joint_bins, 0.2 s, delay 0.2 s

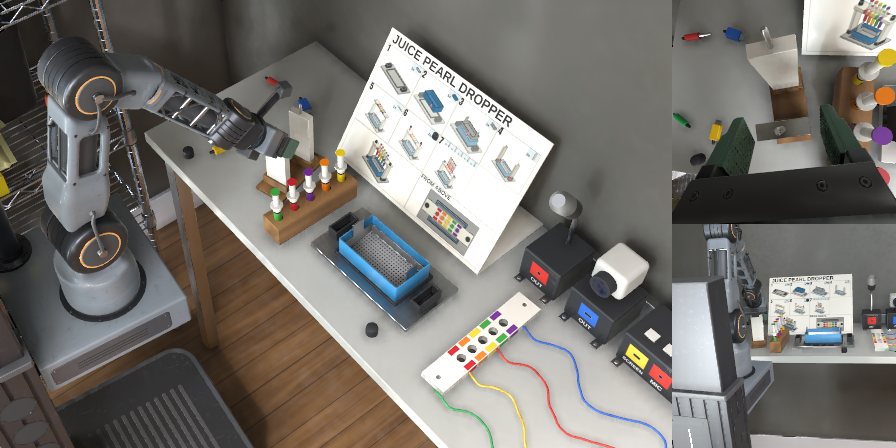R joints -5 6 136 97 10 71, 475 72 143, 61 23 -76, 35 -94 -1, 72. Torso joints 517. Base. Camera -122 -1059 1471, 34 52 -78, 84 -55 0

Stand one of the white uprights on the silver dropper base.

127 129 127 130 127 128 194 128 128 128 128
